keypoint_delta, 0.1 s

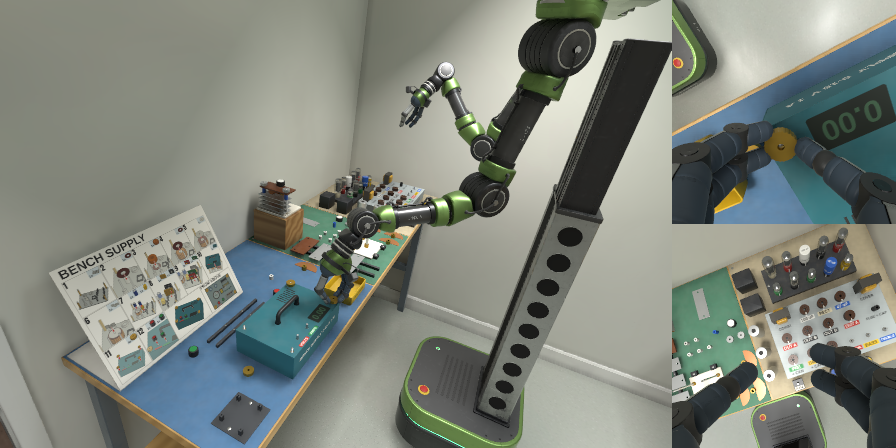R 327 313 1588, -31 93 20, 66 6 75, 42, tips 0 -30 145, 12 29 147, -12 29 146. L 51 659 825, 1 100 -1, -86 0 -51, 17, tips 0 17 145, 12 -17 146, -12 -17 146. Base. Camera 1556, 4 46 89, 100 -9 0

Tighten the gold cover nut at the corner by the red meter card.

R500500500503500503497500496t500500500i500500500m500500500 L501501499511500510486500494t500491497i500506498m500508497 B500500500
